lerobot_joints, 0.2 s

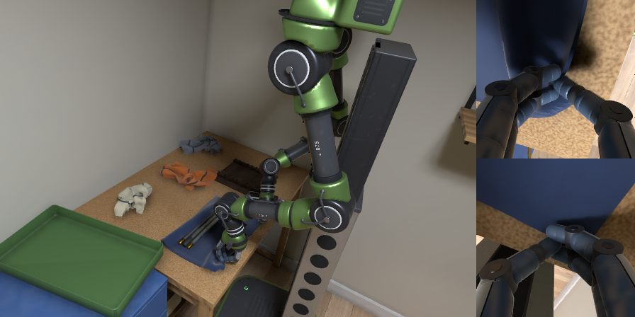R joints -48 -32 98 45 -56 91, 137 -60 21, 0 0 -100, 40 -92 0, 0, tips 0 -3 143, 12 0 145, -12 0 145. L joints -8 -33 102 0 -95 0, 194 204 30, 23 -3 -97, -96 14 -23, 0, tips 0 7 145, 12 -4 147, -12 -3 146. Torso joints 816. Base. Camera -36 956 939, 25 -81 -52, -92 -37 13
{"right_j1.pos": -48.0, "right_j2.pos": -32.1, "right_j3.pos": 97.7, "right_j4.pos": 45.2, "right_j5.pos": -56.2, "right_j6.pos": 91.3, "right_grip.pos": 0, "right_thumb_x.pos": 0.0, "right_thumb_y.pos": -2.9, "right_thumb_z.pos": 142.9, "right_index_x.pos": 11.5, "right_index_y.pos": -0.3, "right_index_z.pos": 145.3, "right_middle_x.pos": -11.5, "right_middle_y.pos": 0.2, "right_middle_z.pos": 144.8, "left_j1.pos": -8.3, "left_j2.pos": -33.1, "left_j3.pos": 101.8, "left_j4.pos": 0.2, "left_j5.pos": -95.1, "left_j6.pos": 0.2, "left_grip.pos": 0, "left_thumb_x.pos": 0.0, "left_thumb_y.pos": 6.7, "left_thumb_z.pos": 145.4, "left_index_x.pos": 11.5, "left_index_y.pos": -3.6, "left_index_z.pos": 147.1, "left_middle_x.pos": -11.5, "left_middle_y.pos": -2.7, "left_middle_z.pos": 145.7, "t1.pos": 815.9, "forward.pos": 0.0, "left.pos": 0.0, "turn_left.pos": 0.0}

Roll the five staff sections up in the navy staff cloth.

{"right_j1.pos": -48.0, "right_j2.pos": -32.1, "right_j3.pos": 97.7, "right_j4.pos": 45.2, "right_j5.pos": -56.2, "right_j6.pos": 91.3, "right_grip.pos": 0, "right_thumb_x.pos": 0.0, "right_thumb_y.pos": 12.5, "right_thumb_z.pos": 134.1, "right_index_x.pos": 11.5, "right_index_y.pos": -13.7, "right_index_z.pos": 138.3, "right_middle_x.pos": -11.5, "right_middle_y.pos": -12.5, "right_middle_z.pos": 137.9, "left_j1.pos": -8.7, "left_j2.pos": -34.2, "left_j3.pos": 101.8, "left_j4.pos": 0.1, "left_j5.pos": -95.1, "left_j6.pos": 0.7, "left_grip.pos": 0, "left_thumb_x.pos": 0.0, "left_thumb_y.pos": -15.0, "left_thumb_z.pos": 133.3, "left_index_x.pos": 11.5, "left_index_y.pos": 14.8, "left_index_z.pos": 137.6, "left_middle_x.pos": -11.5, "left_middle_y.pos": 11.1, "left_middle_z.pos": 138.6, "t1.pos": 815.9, "forward.pos": -0.1, "left.pos": 0.0, "turn_left.pos": 0.0}
